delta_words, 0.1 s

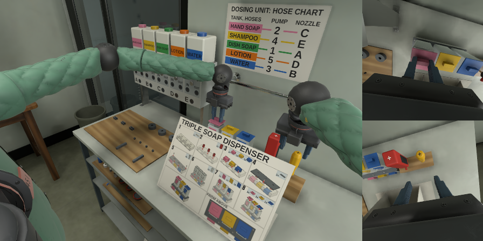R 349 410 500, 22 94 25, 73 1 -68, 57. L 169 493 832, 0 100 0, 73 0 -68, 29. Base. Camera 669, 0 52 85, 100 0 0

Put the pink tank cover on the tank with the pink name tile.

R right 0 L left 1 away 1 close 10 B500500500
